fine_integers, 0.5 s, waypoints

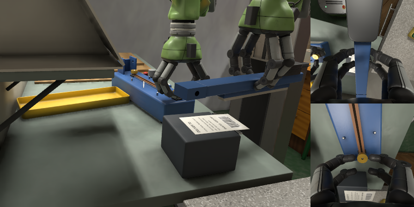R 528 221 73, 1 8 -100, -99 14 0, 27, tips 19 -22 130, 18 22 130, -18 21 130, -18 -21 130. L 483 396 160, 0 0 -100, 1 100 0, 29, tips 19 22 146, 18 -23 146, -18 -23 146, -18 22 146. Base. Camera 926 731 292, -50 -79 -35, -85 52 5
52818,22088,7325,-20224,23257,839,2732,1869,-2161,13029,1842,2171,13027,-1842,2091,12993,-1842,-2087,13012,48289,39576,15979,117,31406,-27,2884,1888,2227,14581,1842,-2257,14552,-1842,-2254,14560,-1842,2232,14585,0,0,0

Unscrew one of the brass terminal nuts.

54292,20787,7295,-3686,30364,160,2742,1868,-2250,12992,1842,2239,13010,-1842,2045,13002,-1842,-2110,13023,48273,39565,16094,117,31402,-18,1424,1892,-1062,12884,1742,2255,11851,-1942,2336,11760,-1942,-2378,11787,66,5,4
